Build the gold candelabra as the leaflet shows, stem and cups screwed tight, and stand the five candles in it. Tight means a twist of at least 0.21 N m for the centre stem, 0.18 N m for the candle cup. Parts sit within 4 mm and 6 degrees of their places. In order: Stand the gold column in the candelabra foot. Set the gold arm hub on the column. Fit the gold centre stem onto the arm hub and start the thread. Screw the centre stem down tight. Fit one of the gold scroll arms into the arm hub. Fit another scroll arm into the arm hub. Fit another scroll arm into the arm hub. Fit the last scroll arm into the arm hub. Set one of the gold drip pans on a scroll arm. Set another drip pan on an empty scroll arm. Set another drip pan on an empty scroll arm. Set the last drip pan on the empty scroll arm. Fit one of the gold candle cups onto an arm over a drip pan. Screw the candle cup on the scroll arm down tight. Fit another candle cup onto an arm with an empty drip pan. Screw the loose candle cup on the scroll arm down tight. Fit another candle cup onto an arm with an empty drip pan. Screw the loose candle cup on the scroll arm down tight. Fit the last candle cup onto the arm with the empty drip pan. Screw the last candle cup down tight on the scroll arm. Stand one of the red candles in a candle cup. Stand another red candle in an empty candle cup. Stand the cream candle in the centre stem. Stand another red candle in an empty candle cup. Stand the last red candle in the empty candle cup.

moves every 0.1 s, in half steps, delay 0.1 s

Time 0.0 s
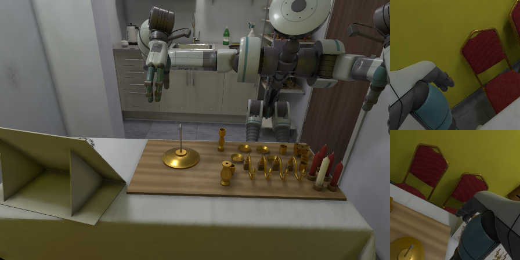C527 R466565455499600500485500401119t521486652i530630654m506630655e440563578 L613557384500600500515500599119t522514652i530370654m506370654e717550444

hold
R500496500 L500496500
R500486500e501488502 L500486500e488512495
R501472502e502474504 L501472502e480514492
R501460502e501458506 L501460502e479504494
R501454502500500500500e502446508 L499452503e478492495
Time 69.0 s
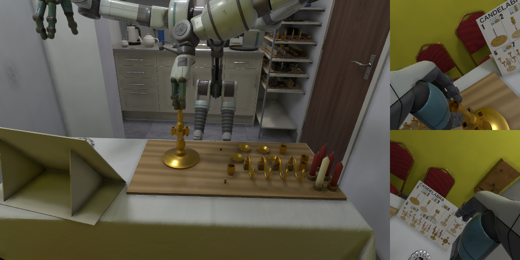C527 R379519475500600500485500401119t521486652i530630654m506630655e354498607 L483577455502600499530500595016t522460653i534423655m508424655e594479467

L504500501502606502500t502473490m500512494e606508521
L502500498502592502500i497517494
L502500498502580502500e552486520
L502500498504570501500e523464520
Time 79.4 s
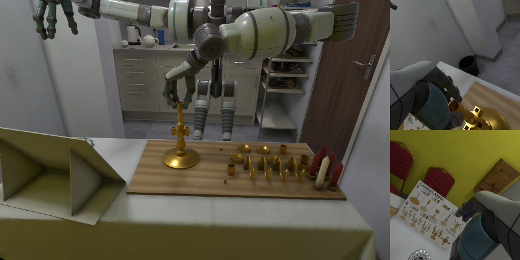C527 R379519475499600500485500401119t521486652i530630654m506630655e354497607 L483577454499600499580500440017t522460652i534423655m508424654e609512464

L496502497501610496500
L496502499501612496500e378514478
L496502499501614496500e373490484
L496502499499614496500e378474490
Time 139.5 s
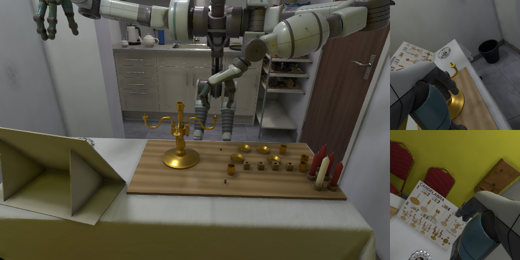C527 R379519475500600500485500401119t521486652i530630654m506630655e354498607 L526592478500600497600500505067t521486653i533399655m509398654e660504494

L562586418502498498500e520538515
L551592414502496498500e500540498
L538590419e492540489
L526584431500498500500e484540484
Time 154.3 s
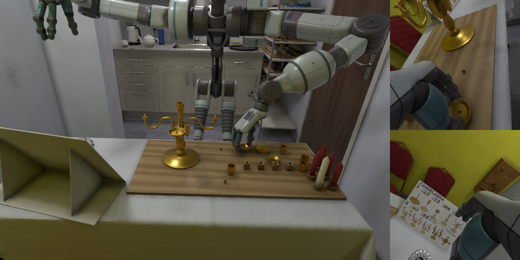C527 R379519475499600500485500401119t521486652i530630654m506630655e354497607 L551632472511599509579486559034t521469653i534414654m509416653e666520501

L498482500
L496460499
L486430502
L475412506
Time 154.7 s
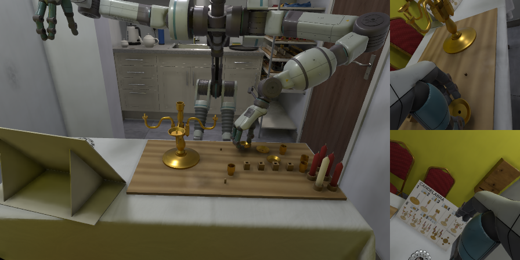C527 R379519475499600500485500401119t521486652i530630654m506630655e354497607 L550624472511599508579486559034t521469653i534414654m509416653e668517502

L454396508500498500500e483450481
L438390507500496498500
L424392507503496496500
L416398506503496496500e440446443
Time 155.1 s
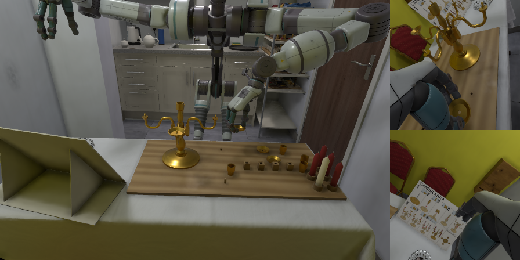C527 R379519475499600500485500401119t521486652i530630654m506630655e354497607 L539603474511599509578486561034t520469653i534414654m509416653e662508496

L411402503502496498500e424440438
L405406498500496498500e416436437
L400414496500496498500e404436436
L394418493500496498500e398440439
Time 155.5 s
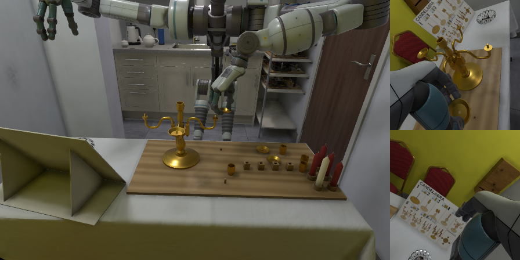C527 R379519475499600500485500401119t521486652i530630654m506630654e354496607 L521584474512599509576484563034t520469653i534414654m509416653e646495484

L392430490502496498500t503480494i498509498m499507498e389448445
L388426480500496498500t503477494i498511498m499509498e390446452
L386442477502496498500t503480494i498509498m499507498e381452456
L383448473500496498500t503485496i499507499m500505499
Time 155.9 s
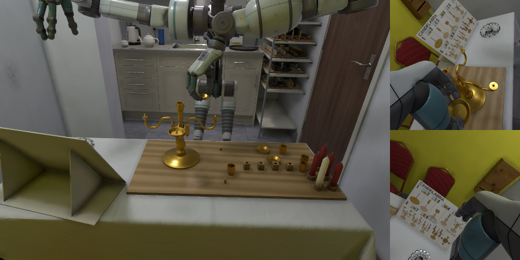C527 R379519475499600500485500401119t521486652i530630654m506630655e354497607 L499570471514598511574482565034t520469653i534414654m508416653e623485473

L380458466500496498500
L378464460500496500500t503484496e381480471
L379482454500494500500m500506498e378490474
L380494448t503481495i499509498m500507498e380500479
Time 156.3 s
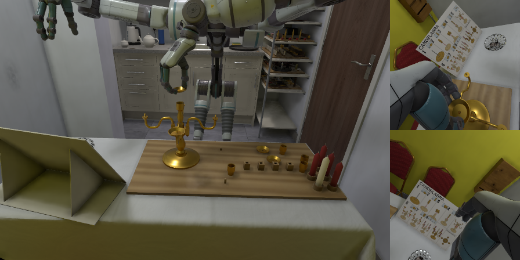C527 R379519475499600500485500401119t521486652i530630654m506630654e354496607 L471563462515598513571480567034t520469653i534414654m509416653e598480467

L385520443498496500500t504478494i499510497m500508497e384522479
L394534438498496500500t504477493i498511497m500509497e391532482
L413554443t504473493i498514497m499513497e409540487
L436558452m499512497
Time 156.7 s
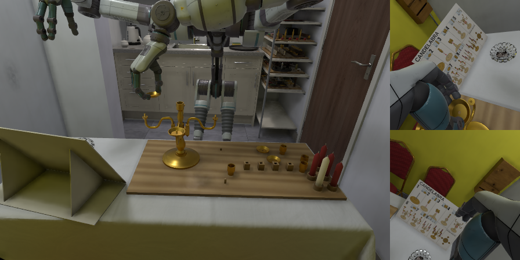C527 R379519475499600500485500401119t521486652i530630654m506630654e354496607 L453568452516598514570479569034t520470653i534415654m509416653e576485464

L466560473
L486544486498500502500
L499524494t504471491
Lt504477494i499509498m500507498
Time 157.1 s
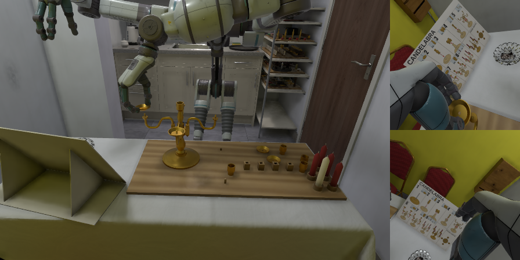C527 R379519475499600500485500401119t521486652i530630654m506630655e354497607 L448578448516598513569479569033t520470653i534416654m509417653e570492462

Lt504480495i499508499
Li499508498
Lm500507498
L502502502
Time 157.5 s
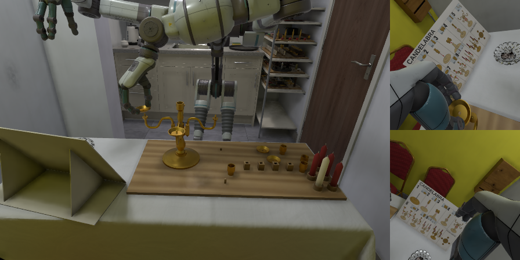C527 R379519475499600500485500401119t521486652i530630654m506630655e354497607 L448578448516598513570480569033t520470653i534416654m509417653e570492462

L501504506502500500500
L501506508502500502500
L501506510502498502500
L501506510502498502500
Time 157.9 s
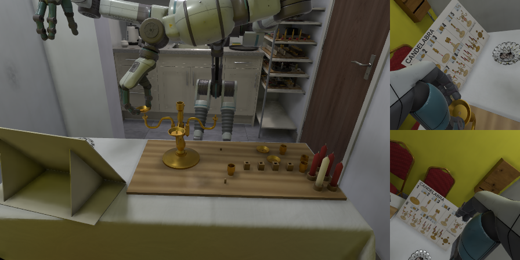C527 R379519475499600500485500401119t521486652i530630654m506630655e354497607 L448579450515598514569480569033t520470653i534416654m509417653e571493462

L499506510
L499506510502500502500
L501506510504500501500
L501506508
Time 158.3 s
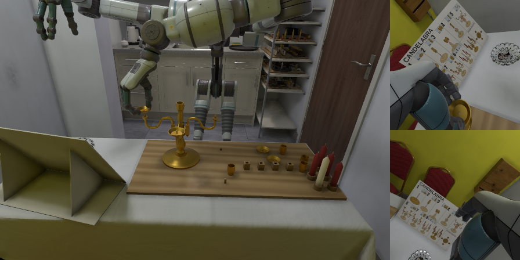C527 R379519475499600500485500401119t521486652i530630654m506630655e354497607 L448580452514598515569479569033t520470653i534416654m509417653e571494462

L501508506502500500500
L499508504e502498500
L502508502
L500506502
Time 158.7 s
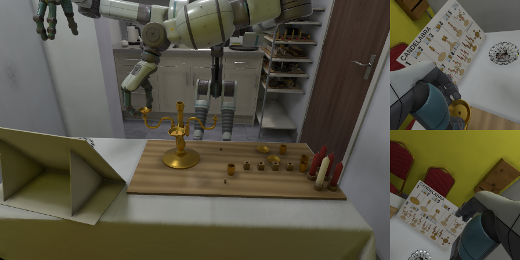C527 R379519475499600500485500401119t521486652i530630654m506630655e354497607 L448581453514598516569479569033t520470653i534416654m509417653e571494462

L500510502
L500510500
L502512500
L502512500
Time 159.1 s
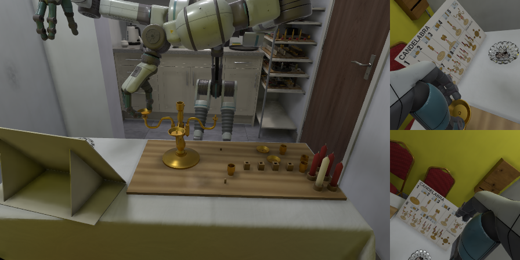C527 R379519475499600500485500401119t521486652i530630654m506630655e354497607 L448583453514598516569479569033t520470653i534416654m509417653e571495462

L500512500
L500512500500500502500
L500510500
hold
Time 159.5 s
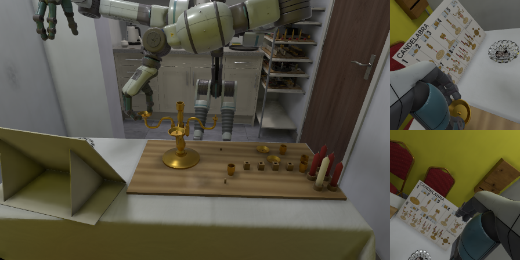C527 R379519475499600500485500401119t521486652i530630654m506630655e354497607 L448586453513598516569479569033t520470653i534416654m509417653e571497461

L500502500
L500502500
hold
Lt503476494i499509498m499508498
hold
Lt503479494m500507498
Lt501491498i499504499m500503499
Lt500501500i499500500m501500500
Li500499500m500499500
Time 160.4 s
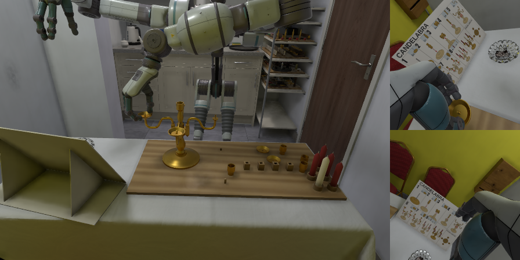C527 R379519475499600500485500401119t521486652i530630654m506630655e354497607 L448586453513598516569479569035t520472653i534415654m509417654e571497461

Lt500501500i500499500m500499500
Lt500501500i500498500m500498500
Lt500503500i500497500m500497500
Lt500507500i500494500m500494500
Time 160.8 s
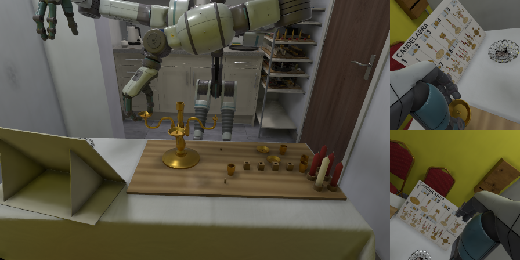C527 R379519475499600500485500401119t521486652i530630654m506630655e354497607 L448586453513598516569479569039t520473653i534412654m509414654e571497461

Lt501511499i500491500m500491500
Lt502513499i500489500m500489500
Lt501510500i500489500m500488501
Lt500504501i500494501m500492501
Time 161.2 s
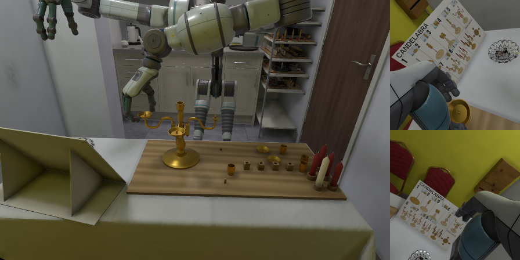C527 R379519475499600500485500401119t521486652i530630654m506630655e354497607 L448586453513598516569479569066t521487653i534399654m509400654e571497461

Li500498500
Lt500499500
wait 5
L500486500
L502468498e506480503
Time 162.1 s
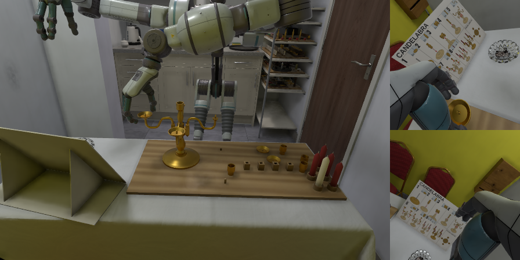C527 R379519475499600500485500401119t521486652i530630654m506630655e354497607 L448585453513598516570479569067t521486653i534399654m509398655e571497461

L517442494e521464505
L538424491e541452508
L569422486e576452509
L597428484498500502500e603460513
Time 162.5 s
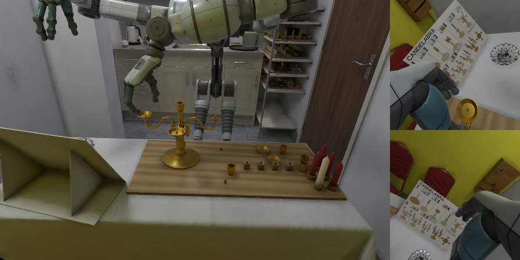C527 R379519475500600500485500401119t521486652i530630654m506630654e354497607 L457571451513598515570480569067t521486653i534399654m509398655e580488463

L620452483498498502500e625474518
L629464486497498504500e632484523
Re502492502 L634490493498498502500e635498528
L632498497496500501500e636502536
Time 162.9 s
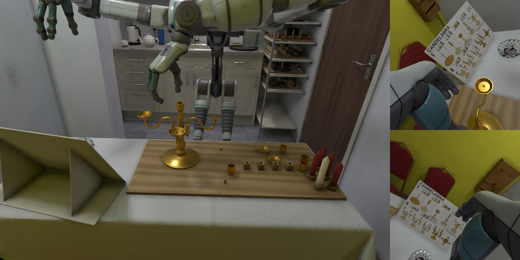C527 R379519475499600500485500401119t521486652i530630654m506630654e354497607 L480564449510599513569484570067t521486653i534399654m509398655e606485467

L633514503496500501500e631514541
Re500500498 L631514505495498503500e633516548
L630530513497498504500e629528555
L627538516498498502500e625532561
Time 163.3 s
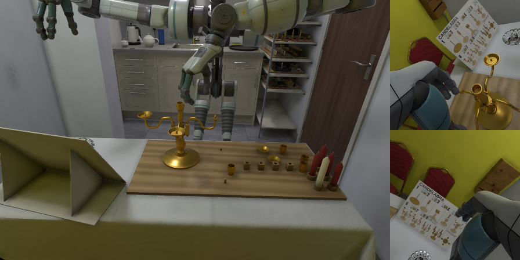C527 R379520475500600500485500401119t521486652i530630654m506630655e354498607 L506568450507599510569488571067t521486653i534399654m509398655e633489477

L625544518496500501500e618538566
L620552521496500501500e615544573
L618558525495498503500e610548581
L613566529497498504500e605550586
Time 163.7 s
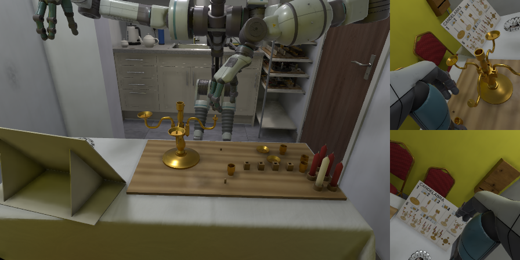C527 R379519475500600500485500401119t521486652i530630654m506630655e354498607 L530578454505600506569492572067t521486653i534399654m509398655e656497492

L609570532497498504500e592550588
L604574533496500501500
L598582536496500501500
L594586536495498503500
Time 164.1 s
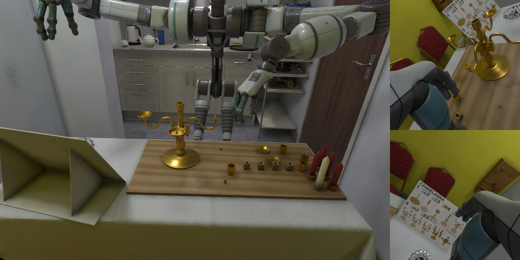C527 R379519475500600500485500401119t521486652i530630654m506630655e354498607 L551593460503600503569496573067t521486653i534399654m509398655e674508510

L588594537497498504500e559546591
L582596536498498502500e547538582
L566596534498500502500e532530561
L550592530
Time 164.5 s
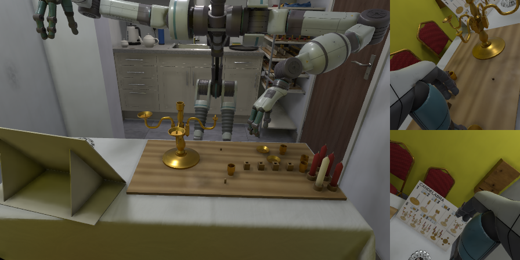C527 R379519475499600500485500401119t521486652i530630654m506630654e354497607 L567612467500600501568499573067t521486653i534399654m509398655e684517527

L532572517
L517550509
L506528503
L500512502
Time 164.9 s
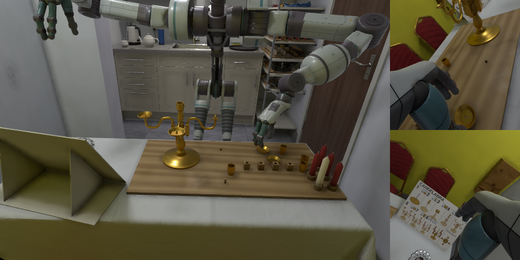C527 R379519475499600500485500401119t521486652i530630654m506630655e354497607 L572623470500600501568500573067t521486653i534399654m509398655e685520529

hold
hold
hold
L500512498t500497500i500503500m500503500
L502524498t500495500i500505500m500505500
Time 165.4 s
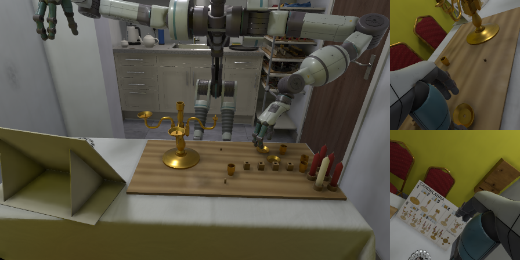C527 R379519475499600500485500401119t521486652i530630654m506630655e354497607 L571625470500600501568500573064t521485653i534400654m509400655e685520529

L502536500t500495500i500505500m500505500
L502538500498500500500t500495500i500505500m500505500
L500532500t500496500i500505500m500505500
L500522500t500496500i500505500m500505500
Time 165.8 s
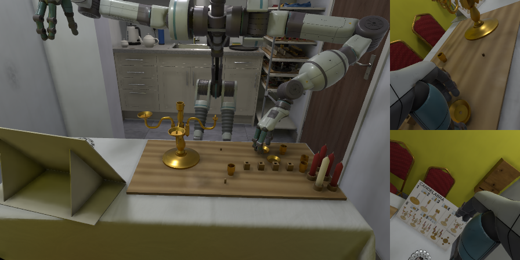C527 R379519475499600500485500401119t521486652i530630654m506630655e354497607 L572632469500600500568500573052t521479653i534407654m509406655e684523527

Lt500496500i500505500m500505500
Lt500501500i500505500m500505500
L500500500t500496500i499502500m500502499
Lt501484498i499506499m500506498
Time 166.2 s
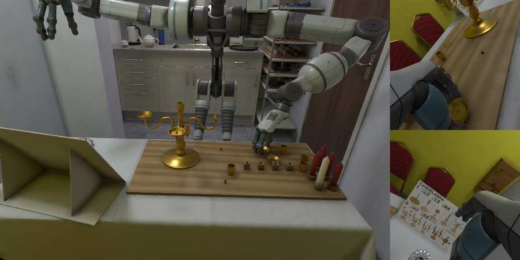C527 R379519475499600500485500401119t521486652i530630654m506630655e354497607 L572632469500600500568500573049t521479653i534410655m509410654e684524526

Lt502473495i499510498m499510497
Lt503471493i499512497m499512496
L498500498505498495500t503471493i498515497m500514496
L499502496512498490500t502479496i498512498
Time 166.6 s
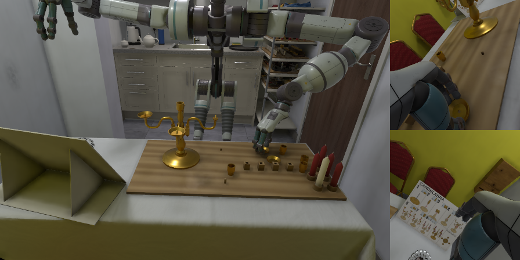C527 R379519475499600500485500401119t521486652i530630654m506630655e354497607 L572631469502600502567497574033t521468652i533417653m509413654e683523526

L497504493514500488500t502482496
L499502496514500486500t502480495m500512496e481498467
L500504498510500489500
Lt502478494i499508498
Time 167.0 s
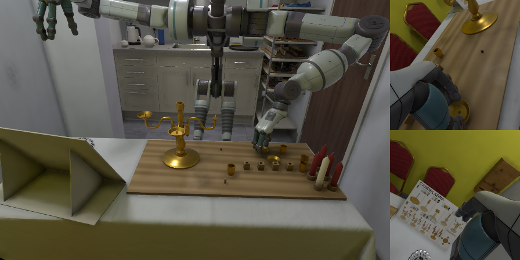C527 R379519475499600500485500401119t521486652i530630654m506630655e354497607 L571631469509599509567487573032t521468652i533418654m509414654e680522520

L504506501502500498500
hold
L502506500
hold
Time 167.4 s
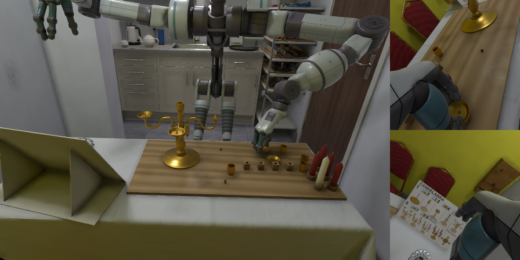C527 R379519475499600500485500401119t521486652i530630654m506630655e354497607 L571631469509599510567487573032t521468653i533418653m509414654e680522520

L502496502
L502480502
L498454500
L492426497
L483402491500498500500
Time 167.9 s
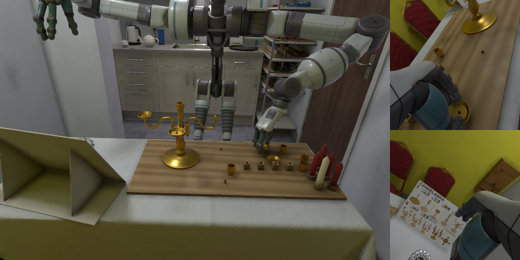C527 R379519475499600500485500401119t521486652i530630654m506630655e354497607 L571625469509599510567486573032t521468653i533418654m509414654e682520522

L470390486502496500500e495464491
L451390479502494500500e479460465
L434398470502494500500e466458443
L418410466504494501500e452460424
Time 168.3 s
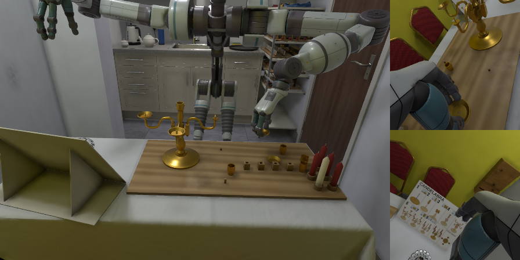C527 R379519475499600500485500401119t521486652i530630654m506630655e354497607 L564604466509599511565486575032t521468653i533418654m509414654e679513517

L409420460504494501500e438462412
L403430460502494500500e423460406
L399438459502494500500e416460407
L395444457502494500500e412462410
